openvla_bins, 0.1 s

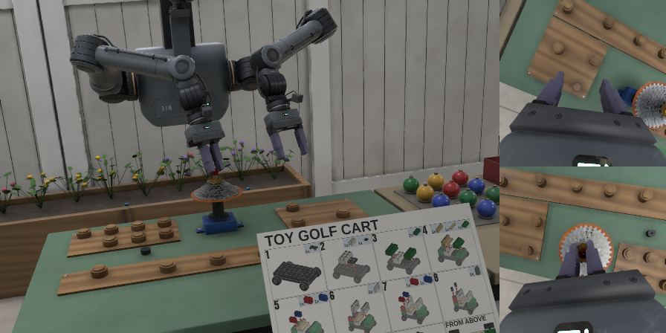R -94 3 1466, 31 94 -15, -84 20 -50, 18. L 123 -40 1541, 28 95 -17, -89 18 -43, 68. Base. Camera 581, -6 -96 -28

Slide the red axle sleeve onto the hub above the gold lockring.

128 130 129 128 128 128 0 128 128 128 128 128 128 185 128 128 128
